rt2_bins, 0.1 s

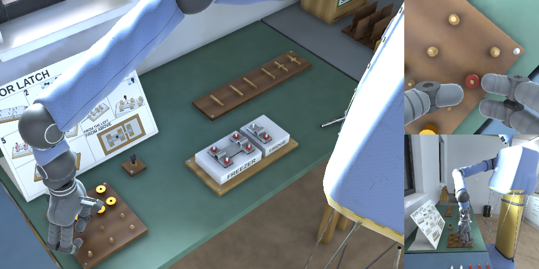R 676 293 34, 0 1 -100, -24 97 1, 18, tips 0 -21 159, 15 20 160, -15 20 160. Base. Camera 48 766 1111, 36 -61 -71, -86 -52 1

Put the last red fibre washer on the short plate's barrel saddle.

0 128 128 126 128 128 128 225 128 128 128 128 128 128 128 128 128 128 128 128
